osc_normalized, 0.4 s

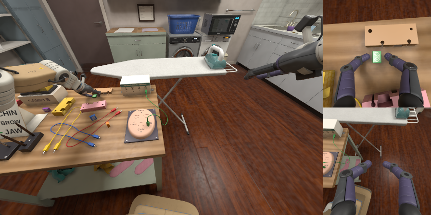R 478 -238 291, 69 18 -70, 25 -97 0, 26, tips 0 -22 146, 0 21 146. L 629 540 16, 55 13 -82, 23 -97 0, 35, tips 0 26 146, 0 -26 147. Base. Camera 113 12 461, 72 10 -69, 14 -99 0

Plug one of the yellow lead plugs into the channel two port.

[0.000, 0.000, 0.000, 0.000, 0.000, 0.000, 0.59, 0.000, 0.000, 0.000, 0.000, 0.000, 0.000, 0.000, 0.000, 0.000, 0.000, 0.000, 0.000, 0.58, 0.000, -0.027, -0.005, 0.000, 0.032, -0.001, 0.000, 0.000, 0.000]
